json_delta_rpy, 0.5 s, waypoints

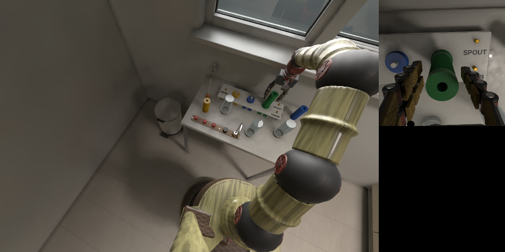R 714 -86 851, 0 -1 -100, -11 -99 1, 61. Base. Camera 38 209 1612, 41 13 -90, 31 -95 0

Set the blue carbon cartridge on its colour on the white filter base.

{"arm": {"position": {"x": -2.1, "y": -10.8, "z": 60.3}, "rotation": {"roll": 0.1, "pitch": -0.5, "yaw": 0.0}, "grip": 0.50}}
